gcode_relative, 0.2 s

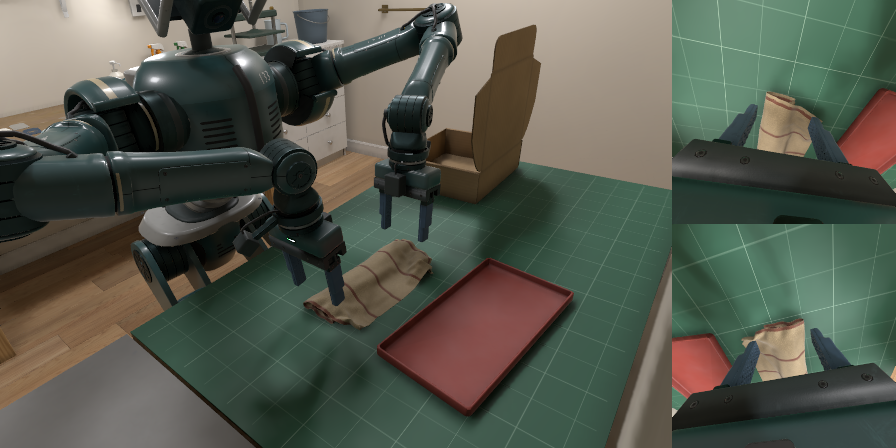R 394 -112 56, 1 13 -99, -100 1 -1, 72. L 403 113 56, 2 -8 -100, 100 -2 2, 72. Base. Camera 791 -479 468, -60 63 -49, 75 66 -6

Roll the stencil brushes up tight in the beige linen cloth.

T1 G91 G1 X-5.0 Y4.5 Z-7.2 A-1.5 B0.1 C-1.1 S72.0
T2 G91 G1 X-8.0 Y0.7 Z-6.1 A0.0 B0.0 C-2.4 S59.8
